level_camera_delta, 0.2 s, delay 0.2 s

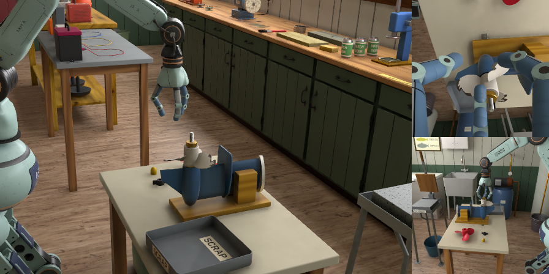R -87 508 1501, 1 100 1, 98 -1 -17, 50, tips 0 -33 146, 28 16 147, -29 16 147. Base. Camera 796, 1 36 93, 100 -3 0

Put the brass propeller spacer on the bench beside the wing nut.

R547477424500500500500t500500500i500500500m500500500 B500500500
